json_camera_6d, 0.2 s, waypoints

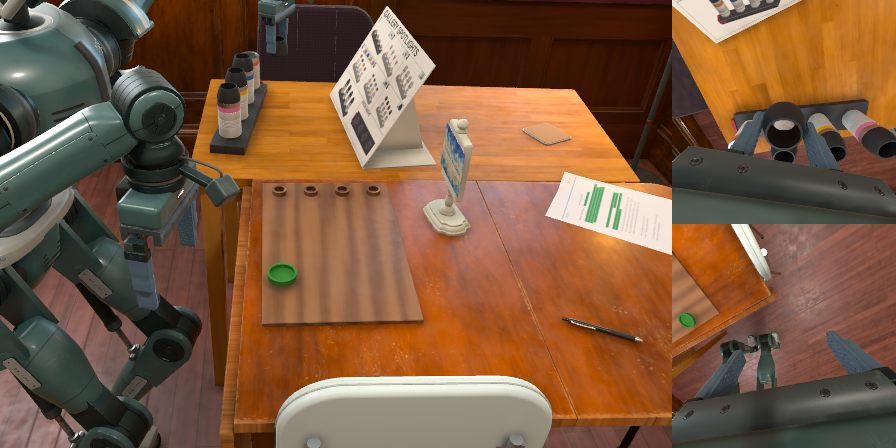R -199 50 807, -4 81 58, -20 56 -80, 110. L -150 -459 1733, -5 81 58, -40 52 -76, 52. Base. Camera 838, 5 -81 -58
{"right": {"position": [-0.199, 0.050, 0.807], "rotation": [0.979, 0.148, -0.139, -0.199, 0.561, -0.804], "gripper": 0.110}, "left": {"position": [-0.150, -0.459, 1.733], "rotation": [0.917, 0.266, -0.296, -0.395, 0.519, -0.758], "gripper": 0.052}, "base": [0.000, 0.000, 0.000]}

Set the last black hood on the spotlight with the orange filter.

{"right": {"position": [-0.198, 0.050, 0.806], "rotation": [0.979, 0.148, -0.139, -0.199, 0.561, -0.804], "gripper": 0.110}, "left": {"position": [-0.180, -0.488, 1.771], "rotation": [0.918, 0.268, -0.293, -0.394, 0.523, -0.755], "gripper": 0.043}, "base": [0.000, 0.000, 0.000]}
